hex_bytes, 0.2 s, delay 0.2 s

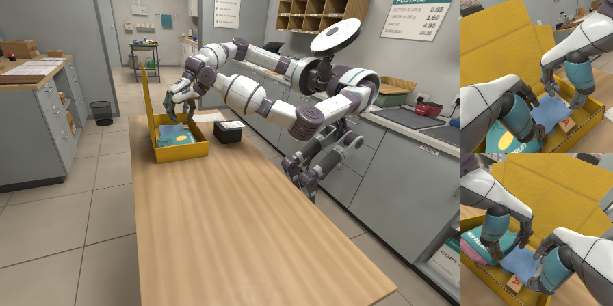R -240 414 1083, 5 98 -18, -81 -7 -58, 44, tips 21 26 154, 30 90 155, 6 90 154. L -207 415 1003, -10 98 16, 98 7 20, 44, tips 21 -26 153, 30 -90 155, 5 -90 155. Base. Camera 525, 4 52 86, 100 -7 0

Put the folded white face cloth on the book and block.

87D7766DF7B180A7F49C280B7F180080180C8007FF80C80183789A6D984380980B99B8068128008007F48008007F4800800800800
